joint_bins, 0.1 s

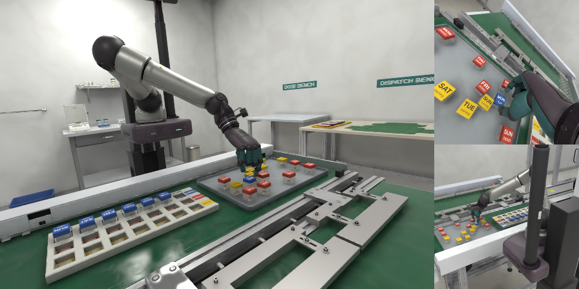R joints 35 67 64 104 -114 45 80, 595 101 63, 0 0 -100, 99 10 0, 20, tips 15 22 124, 15 72 125, 6 43 74, -10 40 66, -21 39 60. Torso joints 752. Base. Camera 1067 -345 286, -80 56 -21, 59 81 -8

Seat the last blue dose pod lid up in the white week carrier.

128 129 127 128 126 127 128 58 128 126 128 128 129 128 128 128 128 128 128 128 128 128 128 128 128 128 128
